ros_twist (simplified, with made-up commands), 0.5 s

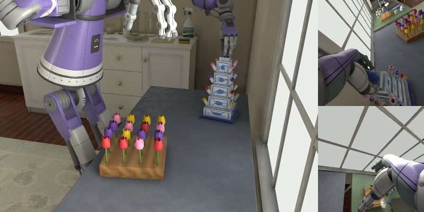R 538 -430 526, 0 0 -100, 97 -26 0, 96, tips 15 -12 123, 21 106 124, 4 106 125, -13 107 122. L 473 361 306, 0 0 -100, -55 83 -1, 45, tips 14 -17 124, 24 -76 125, 6 -77 125, -10 -40 66. Base. Camera 836 -944 622, -43 81 -40, 88 47 1

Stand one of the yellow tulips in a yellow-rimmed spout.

right_twist: {linear: {x: 0.000, y: 0.000, z: 0.000}, angular: {x: 0.00, y: 0.00, z: 0.00}}
right_gripper: {position: 0.096}
right_thumb: {thumb_x: 0.000, thumb_y: 0.000, thumb_z: 0.000}
right_index: {index_x: 0.000, index_y: 0.000, index_z: 0.000}
right_middle: {middle_x: 0.000, middle_y: 0.000, middle_z: 0.000}
right_ring: {ring_x: 0.000, ring_y: 0.000, ring_z: 0.000}
left_twist: {linear: {x: -0.002, y: -0.001, z: 0.088}, angular: {x: 0.00, y: 0.00, z: 0.00}}
left_gripper: {position: 0.045}
left_thumb: {thumb_x: 0.000, thumb_y: 0.000, thumb_z: 0.000}
left_index: {index_x: 0.000, index_y: 0.000, index_z: 0.000}
left_middle: {middle_x: 0.000, middle_y: 0.000, middle_z: 0.000}
left_ring: {ring_x: 0.000, ring_y: 0.000, ring_z: 0.000}
cmd_vel: {linear: {x: 0.000, y: 0.000}, angular: {z: 0.000}}
